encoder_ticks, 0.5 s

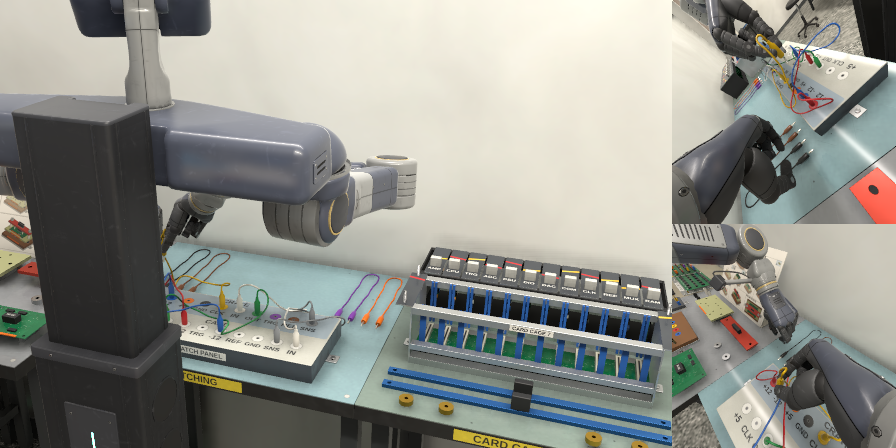R joints 6 79 -93 107 50 -56 94, 330 184 173, -30 44 -85, 88 47 -7, 0, tips 14 37 124, 16 56 125, 7 45 63, -10 43 56, -22 41 51. L joints 70 78 -96 78 118 -78 -97, 443 311 89, 9 -3 -100, 13 99 -1, 6, tips 18 -32 107, 18 -62 108, 7 -44 74, -10 -40 66, -22 -39 59. Torso joints 560. Base. Camera -829 -551 787, 88 28 -39, 31 -95 1
2122,2952,987,3266,2612,1415,3118,0,14,37,124,16,56,125,7,45,63,-10,43,56,-22,41,51,2844,2933,951,2930,3390,1161,941,6,18,-32,107,18,-62,108,7,-44,74,-10,-40,66,-22,-39,59,560,0,0,2048

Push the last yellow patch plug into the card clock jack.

2017,2907,901,3314,2449,1320,3258,0,19,66,111,22,27,110,7,45,63,-11,43,56,-21,42,52,2837,2927,929,2890,3387,1171,1000,6,18,-32,107,18,-62,109,7,-44,73,-10,-40,66,-21,-38,59,560,0,0,2048
